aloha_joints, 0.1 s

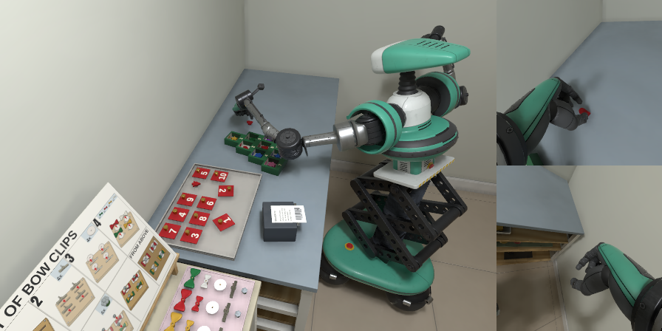R joints 17 64 56 135 85 -115 24, 364 -385 225, 0 0 -100, 100 -1 0, 10, tips 15 29 124, 15 65 126, 6 44 74, -10 40 66, -22 39 59. L joints 81 55 -51 71 88 -60 11, 698 319 52, -3 -41 -91, -100 6 1, 11, tips 15 -28 124, 15 -65 125, 6 -44 74, -10 -40 66, -22 -39 60. Torso joints 110. Base. Camera -447 1177 928, 61 -46 -64, -60 -80 0
[1.419, 0.954, -0.894, 1.242, 1.533, -1.053, 0.194, 0.11, 0.015, -0.028, 0.124, 0.015, -0.065, 0.125, 0.006, -0.044, 0.074, -0.010, -0.040, 0.066, -0.022, -0.039, 0.060, 0.305, 1.110, 0.984, 2.353, 1.483, -2.011, 0.421, 0.11, 0.015, 0.029, 0.124, 0.015, 0.065, 0.126, 0.006, 0.044, 0.074, -0.010, 0.040, 0.066, -0.022, 0.039, 0.059, 0.110, 0.000, 0.000, 0.000]

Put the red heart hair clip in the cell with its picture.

[1.403, 0.957, -0.889, 1.241, 1.541, -1.036, 0.181, 0.11, 0.015, -0.029, 0.125, 0.015, -0.066, 0.125, 0.006, -0.044, 0.075, -0.010, -0.041, 0.066, -0.021, -0.039, 0.060, 0.305, 1.111, 0.983, 2.354, 1.483, -2.011, 0.422, 0.11, 0.015, 0.029, 0.124, 0.015, 0.065, 0.126, 0.006, 0.044, 0.074, -0.010, 0.040, 0.066, -0.021, 0.040, 0.059, 0.110, 0.000, 0.000, 0.000]
